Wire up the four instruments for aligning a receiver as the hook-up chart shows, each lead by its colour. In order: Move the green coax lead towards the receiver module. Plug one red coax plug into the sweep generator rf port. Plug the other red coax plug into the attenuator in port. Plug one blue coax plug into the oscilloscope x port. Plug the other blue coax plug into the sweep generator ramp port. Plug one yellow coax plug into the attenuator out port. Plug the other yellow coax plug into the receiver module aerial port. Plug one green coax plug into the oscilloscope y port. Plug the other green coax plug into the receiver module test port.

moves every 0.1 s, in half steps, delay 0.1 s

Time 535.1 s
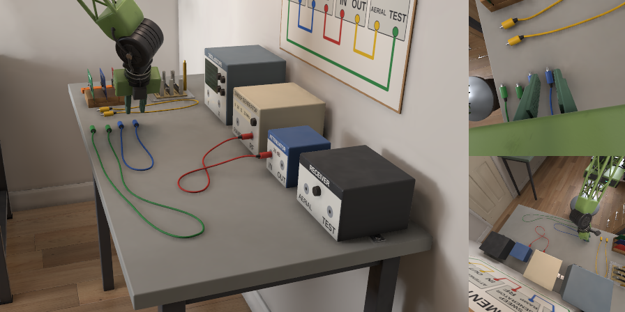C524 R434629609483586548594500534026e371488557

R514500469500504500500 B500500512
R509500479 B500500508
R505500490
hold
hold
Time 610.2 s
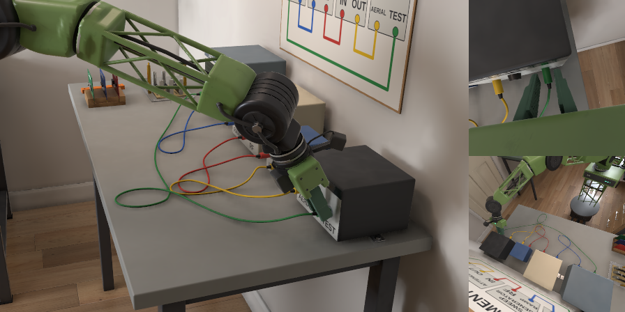C524 R541627473546587517534500406026e402542485

R468434489498500507500
R458416486495500510500
R453410489494498513500
R444418500494498517524
R435428515494500517500
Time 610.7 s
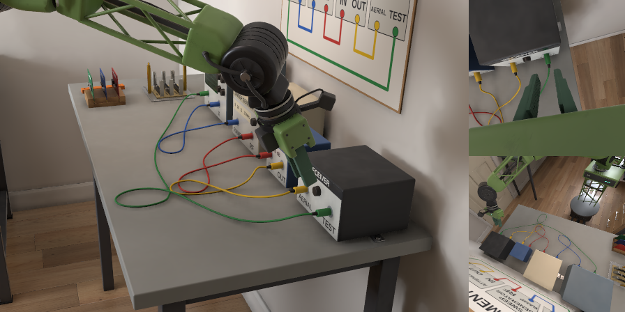C524 R528605471536592513534500406032e396524485

R425442534494500517500
R418456549494500517500
R418470558494500517500
R417476563494500517500
R416482565494500517500
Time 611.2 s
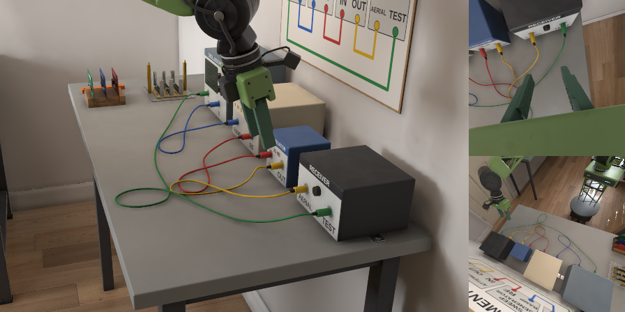C524 R509595484524597508534500406050e385501495

R416484565494500517500
R417484567494500517500
R416484565494500517500
R417484567494498517500
R419484566494498517500
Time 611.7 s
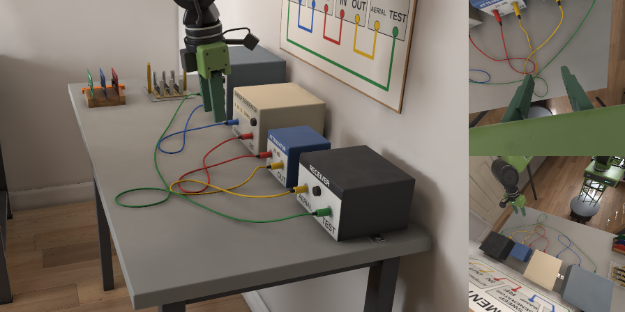C524 R485590503508600502535499406050e374484507

R419486566496500517500
R419484566497500514500
R419484566497500510500
R419484566
R424484564
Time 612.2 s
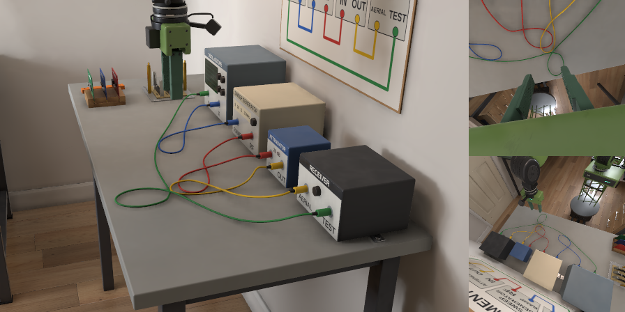C524 R466587519500600500534500406050e363471518

R432484557
R445490545
R459492533
R475494523
R486496514
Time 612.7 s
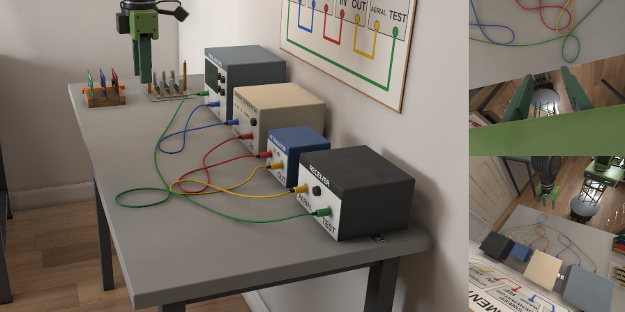C524 R452584530500600500534500406050e353462524

R493498505
R498500501
hold
hold
hold
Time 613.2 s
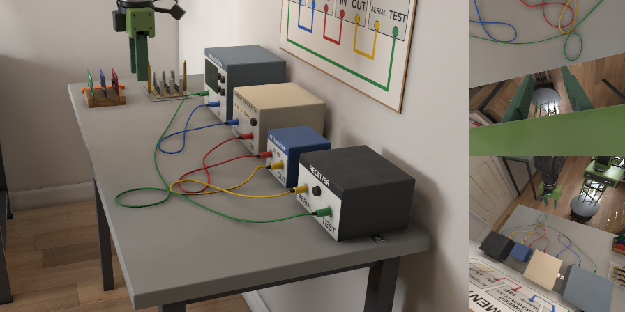C524 R452583531500600500534500406050e352462524

hold
hold
hold
hold
hold
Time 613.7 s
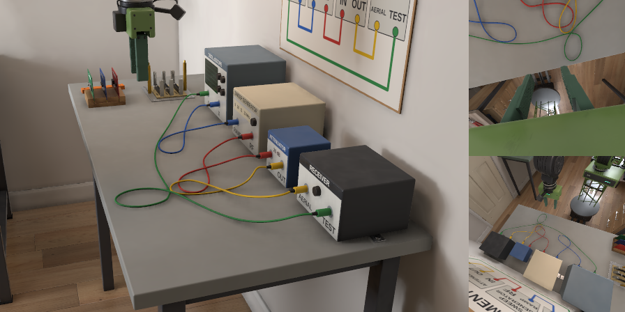C524 R452583531500600500534500406050e352462524

done
